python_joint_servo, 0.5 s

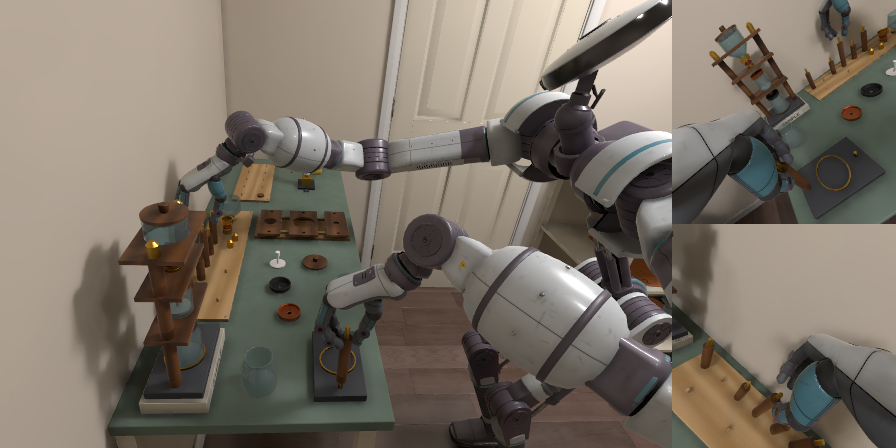R joints 99 21 -49 69 43 -75 21, 989 -106 153, 0 -1 -100, 98 20 0, 32, tips 22 32 153, 33 84 154, 9 85 154. L joints 87 73 -56 128 55 -73 51, 645 305 144, 0 1 -100, -100 7 0, 13, tips 22 -41 153, 34 -74 154, 9 -75 155. Torso joints 383. Base. Camera 745 845 679, -10 -87 -49, -99 7 8
right.servo_j([1.721, 0.371, -0.853, 1.204, 0.750, -1.317, 0.373])
right.gripper.move(0.032)
right.move_thumb(0.022, 0.032, 0.153)
right.move_index(0.033, 0.084, 0.154)
right.move_middle(0.009, 0.085, 0.154)
left.servo_j([1.520, 1.267, -0.974, 2.243, 0.957, -1.274, 0.892])
left.gripper.move(0.013)
left.move_thumb(0.022, -0.041, 0.153)
left.move_index(0.034, -0.074, 0.154)
left.move_middle(0.009, -0.075, 0.155)
torso.move(0.383)
base.move(0.000, 0.000, 0.000)

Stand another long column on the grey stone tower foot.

right.servo_j([1.689, 0.377, -0.876, 1.198, 0.744, -1.268, 0.382])
right.gripper.move(0.030)
right.move_index(0.033, 0.083, 0.154)
right.move_middle(0.009, 0.084, 0.154)
left.servo_j([1.490, 1.267, -0.986, 2.239, 0.924, -1.248, 0.901])
left.gripper.move(0.001)
left.move_thumb(0.021, -0.048, 0.152)
left.move_index(0.033, -0.072, 0.154)
left.move_middle(0.009, -0.069, 0.153)
